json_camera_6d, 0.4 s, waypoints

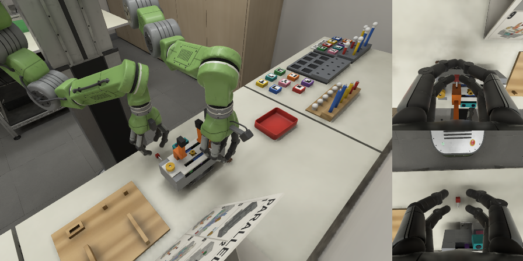R -145 48 731, 6 72 69, 75 -49 44, 32, tips 18 -24 147, 18 24 146, -18 24 147, -18 -24 146. L 67 67 606, 8 74 67, -75 49 -45, 0, tips 18 5 144, 18 -6 144, -18 -12 146, -18 10 146. Base. Camera 582, -6 -72 -69
{"right": {"position": [-0.145, 0.048, 0.731], "rotation": [-0.659, -0.494, 0.567, 0.750, -0.490, 0.445], "gripper": 0.032, "thumb": [0.018, -0.024, 0.147], "index": [0.018, 0.024, 0.146], "middle": [-0.018, 0.024, 0.147], "ring": [-0.018, -0.024, 0.146]}, "left": {"position": [0.067, 0.067, 0.606], "rotation": [0.658, 0.462, -0.594, -0.748, 0.488, -0.450], "gripper": 0.000, "thumb": [0.018, 0.005, 0.144], "index": [0.018, -0.006, 0.144], "middle": [-0.018, -0.012, 0.146], "ring": [-0.018, 0.010, 0.146]}, "base": [0.000, 0.000, 0.000]}

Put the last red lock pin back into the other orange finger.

{"right": {"position": [-0.145, 0.067, 0.752], "rotation": [-0.637, -0.509, 0.579, 0.769, -0.475, 0.429], "gripper": 0.033, "thumb": [0.018, -0.024, 0.147], "index": [0.018, 0.024, 0.146], "middle": [-0.018, 0.024, 0.147], "ring": [-0.018, -0.024, 0.146]}, "left": {"position": [0.063, 0.064, 0.609], "rotation": [0.658, 0.467, -0.590, -0.749, 0.488, -0.448], "gripper": 0.000, "thumb": [0.018, 0.006, 0.144], "index": [0.018, -0.006, 0.144], "middle": [-0.018, -0.005, 0.143], "ring": [-0.018, 0.002, 0.143]}, "base": [0.001, 0.000, -0.001]}
